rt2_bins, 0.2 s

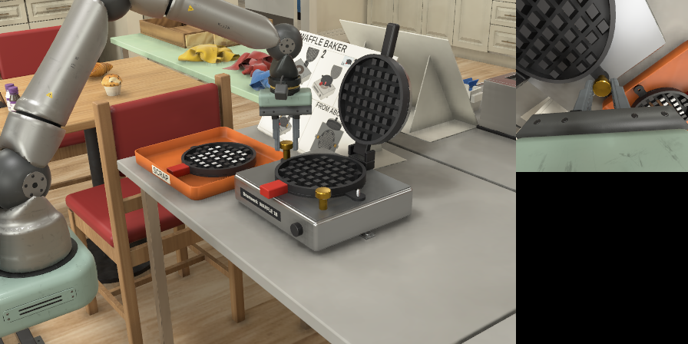R 590 -74 113, 0 0 -100, -82 57 0, 28. Camera -157 -1135 607, 49 78 -40, 83 -55 -4

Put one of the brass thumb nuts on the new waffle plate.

0 128 128 128 128 128 128 164
